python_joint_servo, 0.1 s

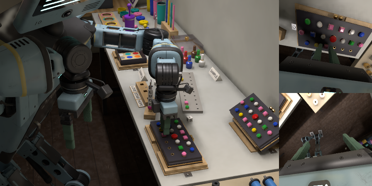R joints 24 118 34 131 -53 89 -129, 332 -315 260, 0 0 -100, 0 -100 0, 110. L joints 116 14 -85 91 85 -94 104, 499 9 72, 0 0 -100, 44 -90 0, 22. Torso joints 355. Base. Camera 670 -1060 827, -21 84 -50, 97 24 0
right.servo_j([0.415, 2.063, 0.593, 2.280, -0.917, 1.559, -2.256])
right.gripper.move(0.110)
left.servo_j([2.017, 0.237, -1.475, 1.594, 1.483, -1.649, 1.807])
left.gripper.move(0.022)
torso.move(0.355)
base.move(0.000, 0.000, 0.000)

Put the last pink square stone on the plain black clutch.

right.servo_j([0.412, 2.064, 0.593, 2.281, -0.918, 1.557, -2.255])
left.servo_j([2.029, 0.297, -1.449, 1.600, 1.505, -1.673, 1.726])
